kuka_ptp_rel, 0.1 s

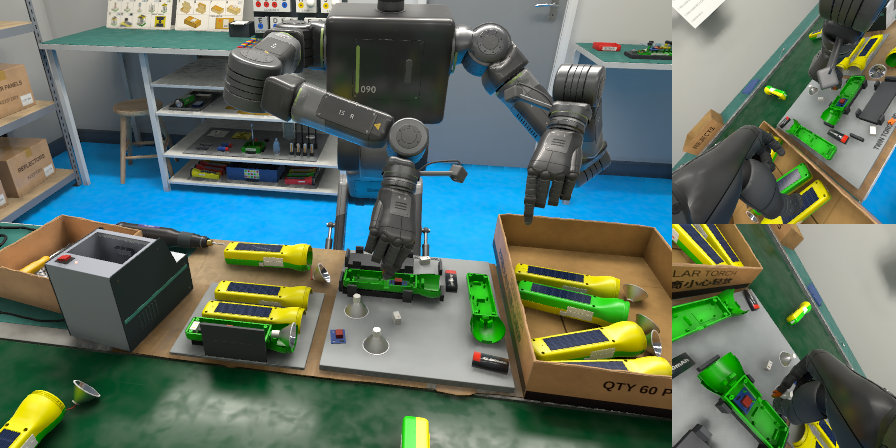R joints 96 7 -105 86 53 -79 77, 541 21 829, 0 -25 -97, 99 11 -3, 0, tips 15 37 125, 16 57 126, 6 44 72, -9 40 64, -21 39 57. L joints 36 41 -5 121 56 -99 7, 458 271 919, 1 0 -100, -91 42 -1, 39, tips 15 -10 124, 15 -83 125, 6 -44 74, -10 -40 66, -22 -39 60. Torso joints 233. Camera 1252 2 1322, -86 -9 -50, -10 99 1

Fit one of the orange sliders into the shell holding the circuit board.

R: PTP_REL {A1 -0.14, A2 -0.06, A3 -0.04, A4 -0.20, A5 -0.12, A6 0.12, A7 -0.04}
L: GRIP(38.5)
